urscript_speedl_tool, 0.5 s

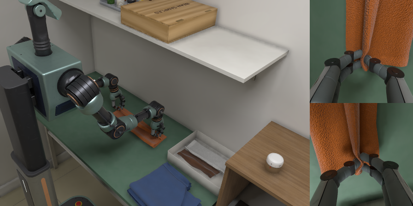R 66 1203 1364, 8 98 20, 69 -20 69, 0, tips 0 -9 146, 12 5 147, -12 6 147. L -189 1203 1629, 20 98 9, -69 21 -70, 0, tips 0 12 146, 12 -5 147, -12 -5 146. Base. Camera 1243, 2 58 81, 100 -4 0

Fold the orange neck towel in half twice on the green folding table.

speedl(in_tool([-0.001, 0.006, 0.004, -0.01, 0.00, 0.00]), a=5) # right
rq_move(255) # right
set_thumb([0.000, -0.024, 0.010]) # right
set_index([0.000, 0.025, 0.008]) # right
set_middle([0.000, 0.022, 0.007]) # right
speedl(in_tool([0.000, -0.005, 0.004, 0.01, 0.00, 0.00]), a=5) # left
rq_move(255) # left
set_thumb([0.000, 0.023, 0.009]) # left
set_index([0.000, -0.023, 0.007]) # left
set_middle([0.000, -0.021, 0.006]) # left
set_base([0.000, 0.000, 0.000])
